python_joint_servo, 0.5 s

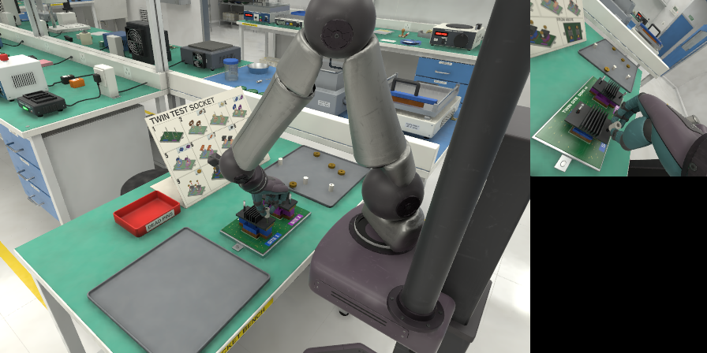R joints -53 26 -30 126 -31 52 138, 360 18 108, 1 -5 -100, 0 -100 5, 6, tips 15 37 124, 24 59 125, 6 58 125, -10 43 56, -22 42 51. Torso joints 675. Base. Camera -96 616 680, 52 -67 -53, -79 -62 1
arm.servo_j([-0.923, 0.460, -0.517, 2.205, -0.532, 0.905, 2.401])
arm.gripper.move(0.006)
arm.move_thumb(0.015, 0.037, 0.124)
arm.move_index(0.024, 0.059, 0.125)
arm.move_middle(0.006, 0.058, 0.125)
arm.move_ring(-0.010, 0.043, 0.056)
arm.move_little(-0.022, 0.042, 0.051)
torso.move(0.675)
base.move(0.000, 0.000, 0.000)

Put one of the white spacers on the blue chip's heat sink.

arm.servo_j([-0.919, 0.479, -0.515, 2.207, -0.530, 0.886, 2.408])
arm.gripper.move(0.000)
arm.move_thumb(0.016, 0.046, 0.121)
arm.move_index(0.022, 0.052, 0.123)
arm.move_middle(0.006, 0.053, 0.123)
arm.move_little(-0.021, 0.041, 0.051)
